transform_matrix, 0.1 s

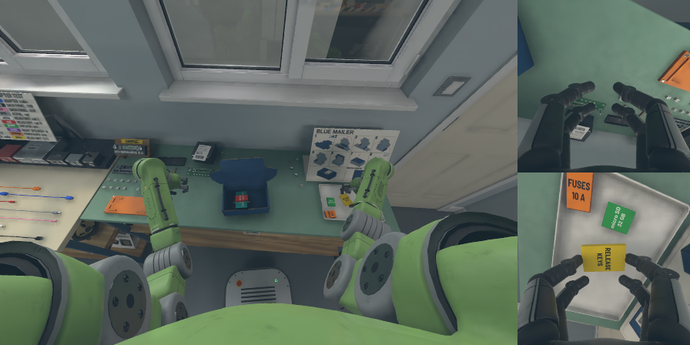R 452 -488 64, 0 0 -100, 97 23 0, 58, tips 18 -36 147, 18 38 147, -18 31 147, -18 -32 146. L 518 345 142, 26 4 -97, -17 99 0, 26, tips 18 21 147, 18 -21 147, -18 -21 147, -18 21 146. Base. Camera 104 -5 855, 56 -4 -83, -6 -100 0
right matrix: -0.232 0.973 0.002 0.452 0.973 0.232 -0.002 -0.488 -0.003 0.002 -1.000 0.064; gripper: 0.058; thumb: 0.018 -0.036 0.147; index: 0.018 0.038 0.147; middle: -0.018 0.031 0.147; ring: -0.018 -0.032 0.146
left matrix: -0.951 -0.171 0.256 0.518 -0.166 0.985 0.040 0.345 -0.259 -0.004 -0.966 0.142; gripper: 0.026; thumb: 0.018 0.021 0.147; index: 0.018 -0.021 0.147; middle: -0.018 -0.021 0.147; ring: -0.018 0.021 0.146
base: 0.000 0.000 0.000

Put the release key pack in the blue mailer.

right matrix: -0.232 0.973 0.001 0.453 0.973 0.232 -0.001 -0.486 -0.001 0.001 -1.000 0.065; gripper: 0.043; thumb: 0.018 -0.032 0.146; index: 0.018 0.031 0.147; middle: -0.018 0.032 0.147; ring: -0.018 -0.032 0.147
left matrix: -0.952 -0.171 0.256 0.518 -0.166 0.985 0.040 0.345 -0.259 -0.005 -0.966 0.142; index: 0.018 -0.021 0.146
